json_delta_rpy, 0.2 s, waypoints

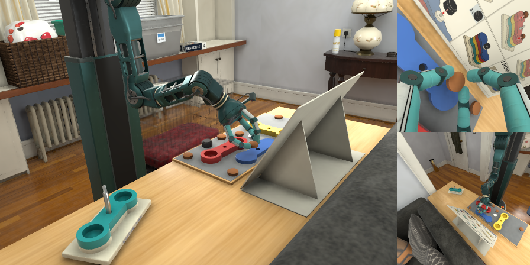R 521 107 74, 78 -4 -62, 25 -89 37, 26, tips 0 -25 152, 12 7 148, -21 12 151. Base. Camera 1026 -680 490, -63 67 -38, 74 67 -5

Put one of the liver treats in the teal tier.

{"arm": {"position": {"x": -2.3, "y": -62.7, "z": 1.4}, "rotation": {"roll": -0.3, "pitch": 0.1, "yaw": -6.1}, "grip": 0.07, "thumb": {"thumb_x": 0.0, "thumb_y": 7.8, "thumb_z": -2.7}, "index": {"index_x": 0.6, "index_y": 0.3, "index_z": 0.0}, "middle": {"middle_x": 9.6, "middle_y": -5.8, "middle_z": -3.9}}}
